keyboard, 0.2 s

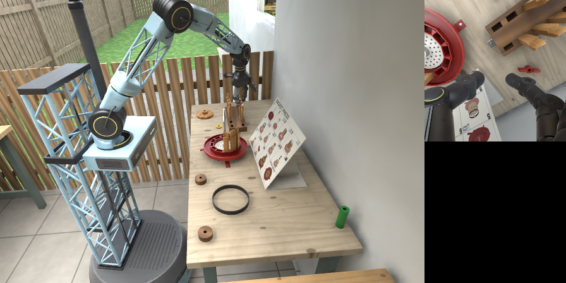R 129 604 1349, 3 100 7, 54 -7 84, 32, tips 0 -29 176, 30 122 159, 0 26 178, -30 125 157. Base. Camera 829, -3 54 84, 100 6 0

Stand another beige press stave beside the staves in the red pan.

> d6 f12 w33 e17
